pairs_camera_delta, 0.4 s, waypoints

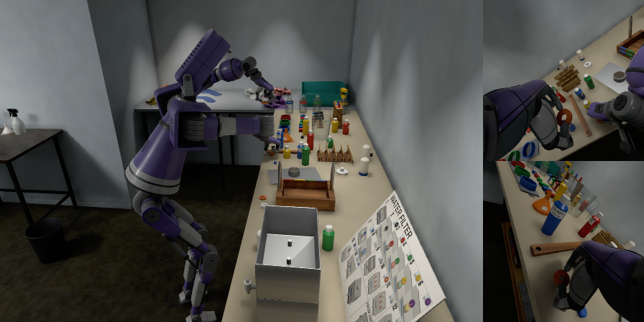R 174 -32 1908, 5 90 43, 86 -26 44, 17, tips 17 24 107, 17 67 108, 6 45 64, -10 42 58. L 127 -316 1841, -6 89 44, -99 -12 10, 17, tips 16 -25 107, 17 -68 108, 6 -45 64, -10 -42 57. Base. Camera 818, -4 -90 -43

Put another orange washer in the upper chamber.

R: position x=+9 y=-39 z=-82 rotation rx=-1.0 ry=-3.5 rz=-0.9 grip=-15 thumb thumb_x=+0 thumb_y=+2 thumb_z=-2 index index_x=+1 index_y=-4 index_z=-1 middle middle_x=+0 middle_y=+0 middle_z=+0 ring ring_x=+0 ring_y=-1 ring_z=+1 | L: position x=-24 y=+4 z=-8 rotation rx=+1.1 ry=+27.0 rz=+13.1 grip=-15 thumb thumb_x=+0 thumb_y=-2 thumb_z=-2 index index_x=+1 index_y=+5 index_z=-2 middle middle_x=+0 middle_y=+0 middle_z=+0 ring ring_x=+0 ring_y=+0 ring_z=+0 | base forward=+0 left=+0 turn_left=+0.0
